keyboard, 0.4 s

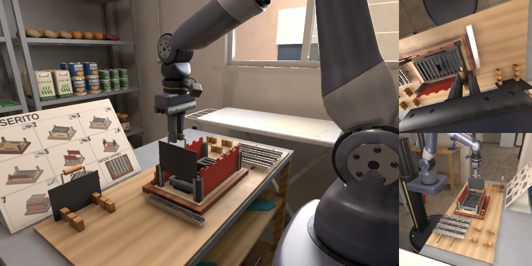R -65 214 619, -3 100 0, -58 -2 -81, 15. Base. Camera 427, 0 31 95, 100 1 0

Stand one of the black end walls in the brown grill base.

> a3 f43 w2 k1 l1 x13
